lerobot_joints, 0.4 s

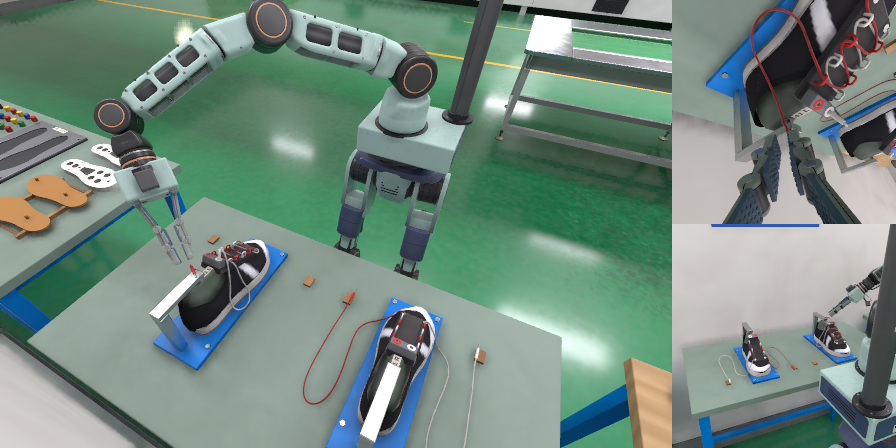R joints 53 67 30 54 19 70 75, 639 -255 184, 36 61 -70, -86 51 1, 12. Torso joints 431. Base. Camera 892 206 698, -64 -30 -71, -44 90 2
{"j1.pos": 52.8, "j2.pos": 66.8, "j3.pos": 29.5, "j4.pos": 54.1, "j5.pos": 19.0, "j6.pos": 70.4, "j7.pos": 74.7, "grip.pos": 9, "t1.pos": 431.3, "forward.pos": 0.0, "left.pos": 0.0, "turn_left.pos": 0.0}

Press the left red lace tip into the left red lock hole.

{"j1.pos": 52.8, "j2.pos": 66.7, "j3.pos": 29.4, "j4.pos": 54.5, "j5.pos": 18.9, "j6.pos": 70.1, "j7.pos": 74.7, "grip.pos": 9, "t1.pos": 431.3, "forward.pos": 0.0, "left.pos": 0.0, "turn_left.pos": 0.0}
